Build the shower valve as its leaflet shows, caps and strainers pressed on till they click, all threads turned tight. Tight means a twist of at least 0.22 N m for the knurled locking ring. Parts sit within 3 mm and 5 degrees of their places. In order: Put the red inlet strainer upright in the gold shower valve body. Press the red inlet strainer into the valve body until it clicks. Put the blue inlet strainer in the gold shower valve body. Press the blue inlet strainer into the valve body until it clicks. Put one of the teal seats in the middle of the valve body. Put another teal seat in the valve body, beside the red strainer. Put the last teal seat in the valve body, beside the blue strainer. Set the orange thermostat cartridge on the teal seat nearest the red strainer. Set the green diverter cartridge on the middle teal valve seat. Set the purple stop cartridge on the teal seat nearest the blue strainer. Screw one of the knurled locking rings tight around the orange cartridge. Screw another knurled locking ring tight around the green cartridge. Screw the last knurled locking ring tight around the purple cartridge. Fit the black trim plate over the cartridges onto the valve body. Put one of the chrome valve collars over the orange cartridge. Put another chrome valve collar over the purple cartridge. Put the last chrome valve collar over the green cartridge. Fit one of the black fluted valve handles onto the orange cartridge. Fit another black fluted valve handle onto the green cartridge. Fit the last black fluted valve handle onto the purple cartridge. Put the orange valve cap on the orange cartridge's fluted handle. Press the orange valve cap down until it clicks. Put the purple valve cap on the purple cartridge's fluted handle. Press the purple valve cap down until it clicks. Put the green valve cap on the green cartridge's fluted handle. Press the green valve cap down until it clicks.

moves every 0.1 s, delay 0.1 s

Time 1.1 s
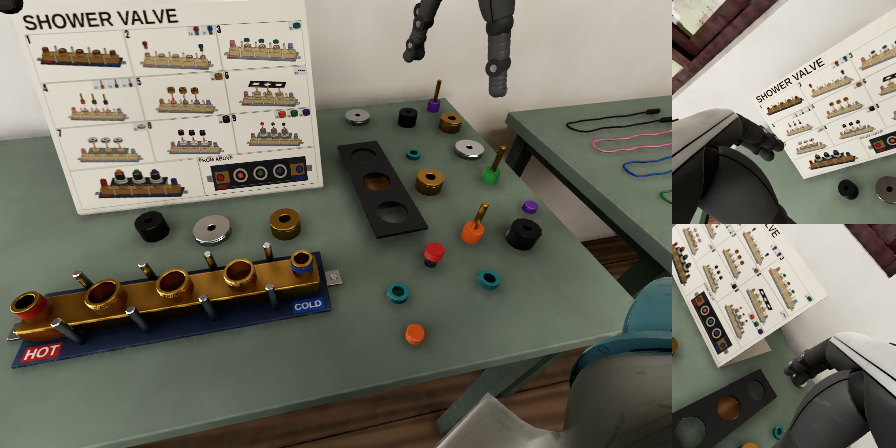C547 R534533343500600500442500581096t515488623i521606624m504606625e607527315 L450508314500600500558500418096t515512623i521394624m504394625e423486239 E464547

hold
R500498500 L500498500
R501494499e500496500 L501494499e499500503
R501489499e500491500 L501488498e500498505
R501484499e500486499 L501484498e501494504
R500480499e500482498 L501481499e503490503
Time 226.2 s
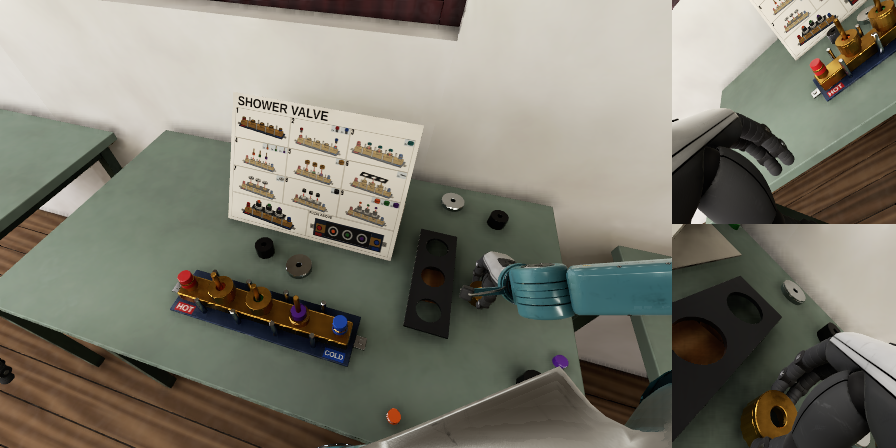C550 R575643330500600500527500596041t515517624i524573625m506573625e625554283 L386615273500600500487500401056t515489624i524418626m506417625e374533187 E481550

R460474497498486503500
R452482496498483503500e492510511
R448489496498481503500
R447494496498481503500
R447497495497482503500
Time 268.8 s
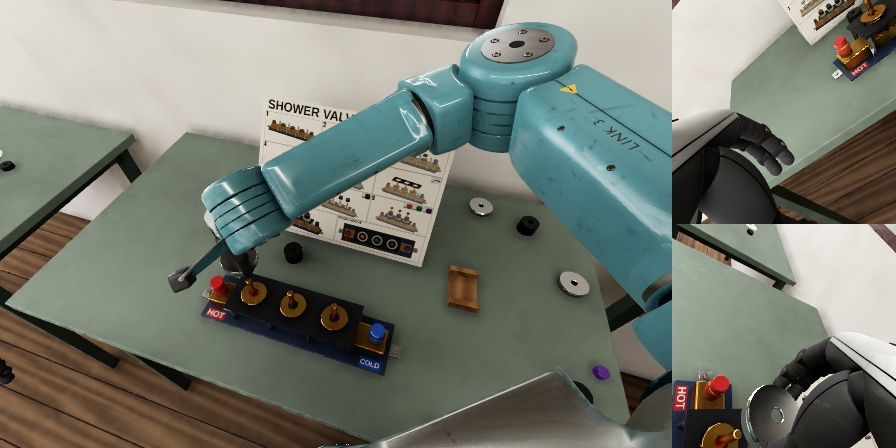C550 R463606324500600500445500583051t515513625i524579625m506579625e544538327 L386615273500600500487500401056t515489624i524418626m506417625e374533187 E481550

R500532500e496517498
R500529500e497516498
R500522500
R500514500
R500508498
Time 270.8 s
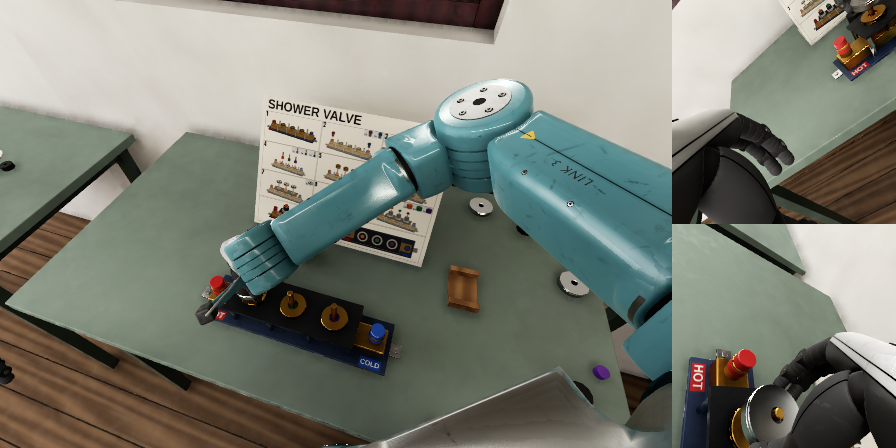C550 R463627324500600500444500583051t516513625i524579625m506579625e542552324 L386615273500600500487500401056t515489624i524418626m506417625e374533187 E481550

R500520500e497510497
R500513500
hold
hold
hold
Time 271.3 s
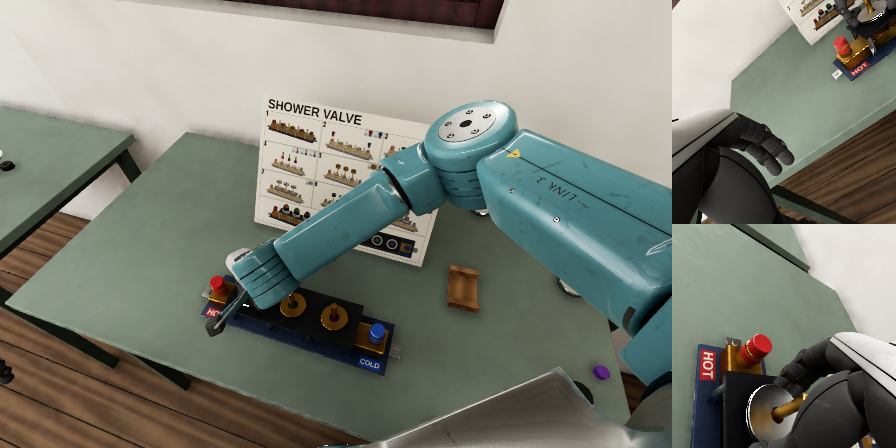C550 R463634324500600500445500583053t516511625i524580625m506580625e541555324 L386615273500600500487500401056t515489624i524418626m506417625e374533187 E481550

Rt500508499i499496499m500496499
Rt501500500i500499500m500499500
Rt500499500i500501500m500501500
Rt500499500i500502500m500502500
Rt500499500i500503500m500503500
Rt500498500i500503500m500503500
Rt500492500i500508500m500509500
Rt500491500m500510500
Rt500495500m500509500
Rt500499500m500506500
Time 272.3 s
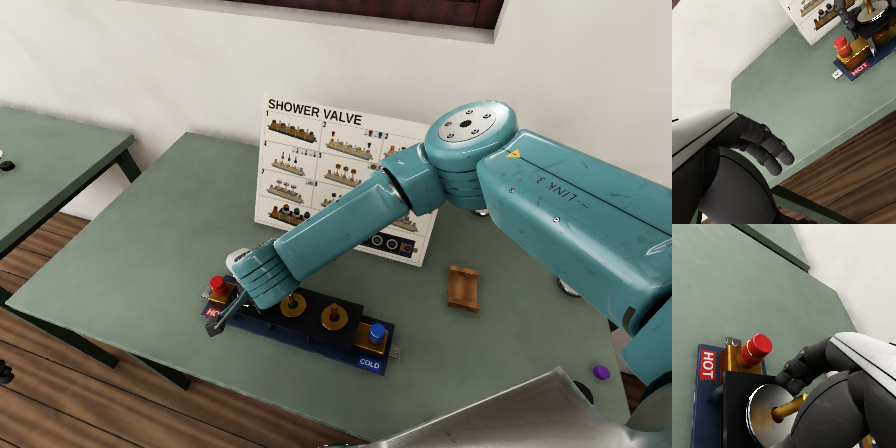C550 R463634324500600500445500583072t515503625i524589625m506591625e541555324 L386615273500600500487500401056t515489624i524418626m506417625e374533187 E481550

Rt500501500m500503500
Rm500501500
Rm500499500
hold
R500494500m500498500
R500482500m500497500
R502469500500501500500m500497500
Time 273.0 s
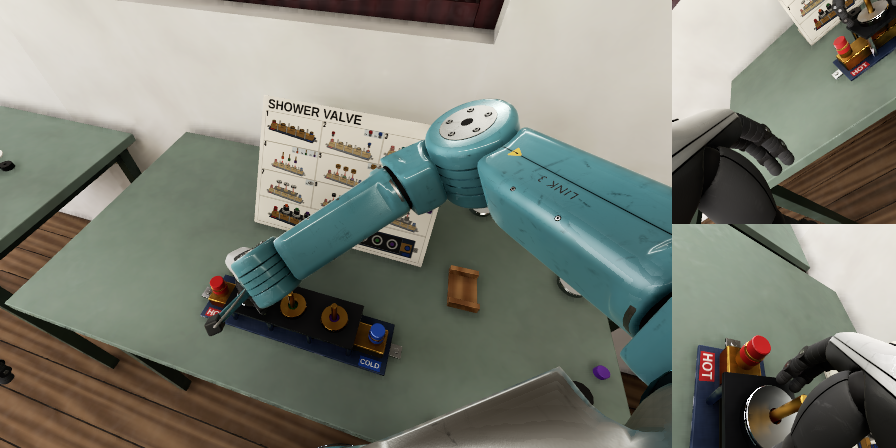C550 R463631324500600500444500583071t515504625i524589625m506592625e542553324 L386615273500600500487500401056t515489624i524418626m506417625e374533187 E481550

R506458501500502500500e509472507
R517458501500505500500e515471507
R534469503500511500500e527479507
R547482504500516500500e533489505
R554492505499518500500e538494503
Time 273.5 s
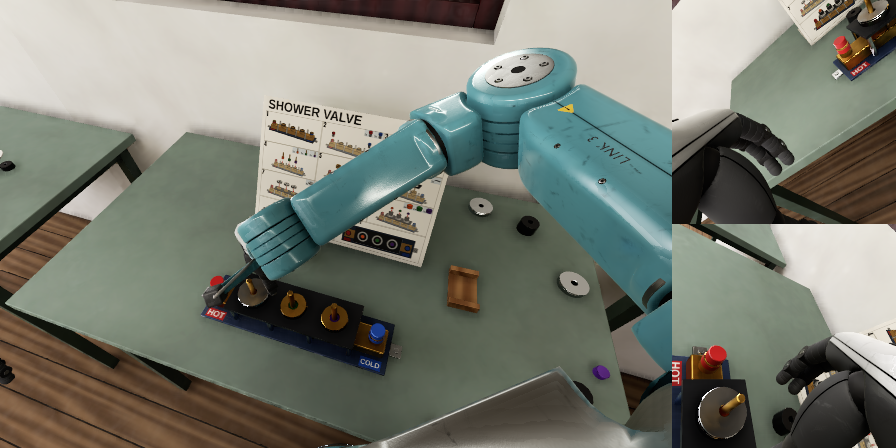C550 R476613325499600500458499591070t515504625i524589625m506590625e553542328 L386615273500600500487500401056t515489624i524418626m506417625e374533187 E481550

R555498505499518499500
R555502504500518499500
R555505504500518499500
R555507505500518499500e539503494
R555508504500518499500e537503491
